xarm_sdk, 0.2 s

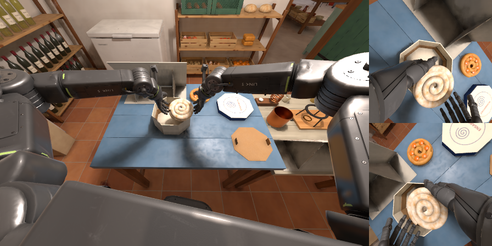R 552 83 183, -3 87 -49, 38 -45 -81, 23, tips 58 73 72, 27 106 94, 4 112 100, -17 106 95, -38 89 83. L 539 141 184, 36 -80 -49, -16 -57 81, 22, tips 58 -74 73, 27 -106 94, 4 -112 101, -17 -105 96, -38 -90 83. Base. Camera 127 15 598, 58 11 -81, 18 -98 0
right.set_servo_cartesian([552.0, 82.9, 183.1, -121.3, -18.7, 12.7])
right.set_gripper_position(244)
right.move_thumb(57.9, 73.4, 72.4)
right.move_index(26.5, 105.9, 93.9)
right.move_middle(4.2, 112.2, 100.2)
right.move_ring(-16.9, 105.6, 95.5)
right.move_little(-37.7, 89.4, 83.0)
left.set_servo_cartesian([539.4, 140.9, 184.4, 121.0, -19.3, 13.3])
left.set_gripper_position(236)
left.move_thumb(57.8, -73.8, 72.9)
left.move_index(26.8, -106.0, 94.1)
left.move_middle(4.4, -111.5, 101.0)
left.move_ring(-17.5, -104.9, 96.3)
left.move_little(-37.9, -89.6, 82.8)
base.move(0.0, 0.0, 0.0)

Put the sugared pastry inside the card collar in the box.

right.set_servo_cartesian([564.8, 116.5, 185.2, -120.3, -19.3, 23.7])
right.set_gripper_position(218)
right.move_thumb(58.2, 74.0, 72.6)
right.move_index(26.5, 105.3, 94.3)
right.move_middle(4.4, 108.2, 102.3)
right.move_ring(-16.5, 99.9, 98.7)
right.move_little(-37.4, 88.8, 83.1)
left.set_servo_cartesian([543.5, 166.1, 185.6, 120.1, -19.1, 24.6])
left.set_gripper_position(210)
left.move_thumb(57.9, -73.9, 72.6)
left.move_index(26.9, -106.4, 93.8)
left.move_middle(5.4, -107.5, 102.7)
left.move_ring(-17.3, -100.4, 98.7)
left.move_little(-37.2, -89.5, 82.1)
base.move(0.1, 0.0, 0.0)
